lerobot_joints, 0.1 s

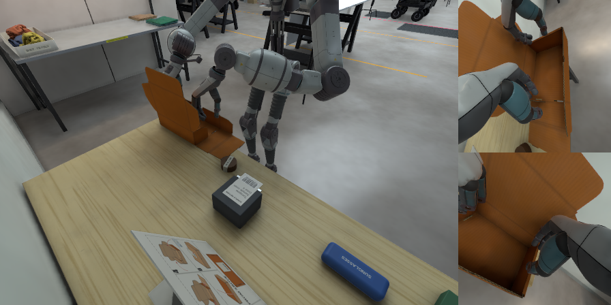R joints 47 35 -52 113 18 -85 49, 645 -101 116, 1 -9 -100, 100 7 1, 45, tips 22 25 153, 30 91 154, 6 90 155. L joints 41 35 -40 112 41 -82 -10, 614 128 114, 6 27 -96, -60 78 19, 36, tips 21 -29 153, 30 -86 155, 6 -85 154. Torso joints 553. Base. Camera 1156 769 643, -53 -52 -67, -69 73 -2
{"right_j1.pos": 46.6, "right_j2.pos": 35.0, "right_j3.pos": -52.2, "right_j4.pos": 113.0, "right_j5.pos": 18.4, "right_j6.pos": -85.0, "right_j7.pos": 49.1, "right_grip.pos": 38, "right_thumb_x.pos": 21.9, "right_thumb_y.pos": 25.0, "right_thumb_z.pos": 153.3, "right_index_x.pos": 30.1, "right_index_y.pos": 91.0, "right_index_z.pos": 154.4, "right_middle_x.pos": 5.9, "right_middle_y.pos": 90.3, "right_middle_z.pos": 154.6, "left_j1.pos": 40.9, "left_j2.pos": 35.0, "left_j3.pos": -39.7, "left_j4.pos": 112.1, "left_j5.pos": 40.5, "left_j6.pos": -81.9, "left_j7.pos": -10.4, "left_grip.pos": 30, "left_thumb_x.pos": 21.3, "left_thumb_y.pos": -29.0, "left_thumb_z.pos": 153.1, "left_index_x.pos": 30.0, "left_index_y.pos": -86.0, "left_index_z.pos": 154.8, "left_middle_x.pos": 5.6, "left_middle_y.pos": -85.3, "left_middle_z.pos": 154.4, "t1.pos": 552.7, "forward.pos": 0.0, "left.pos": 0.0, "turn_left.pos": 0.0}

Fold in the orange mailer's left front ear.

{"right_j1.pos": 48.1, "right_j2.pos": 36.2, "right_j3.pos": -53.6, "right_j4.pos": 112.1, "right_j5.pos": 25.0, "right_j6.pos": -78.9, "right_j7.pos": 42.2, "right_grip.pos": 38, "right_thumb_x.pos": 22.4, "right_thumb_y.pos": 24.9, "right_thumb_z.pos": 154.1, "right_index_x.pos": 30.1, "right_index_y.pos": 90.7, "right_index_z.pos": 154.3, "right_middle_x.pos": 5.9, "right_middle_y.pos": 90.4, "right_middle_z.pos": 154.5, "left_j1.pos": 35.6, "left_j2.pos": 36.5, "left_j3.pos": -36.7, "left_j4.pos": 116.8, "left_j5.pos": 35.8, "left_j6.pos": -80.1, "left_j7.pos": -1.6, "left_grip.pos": 40, "left_thumb_x.pos": 21.6, "left_thumb_y.pos": -23.5, "left_thumb_z.pos": 152.9, "left_index_x.pos": 30.0, "left_index_y.pos": -92.2, "left_index_z.pos": 154.4, "left_middle_x.pos": 5.8, "left_middle_y.pos": -92.1, "left_middle_z.pos": 154.0, "t1.pos": 552.7, "forward.pos": 0.1, "left.pos": 0.1, "turn_left.pos": 0.0}
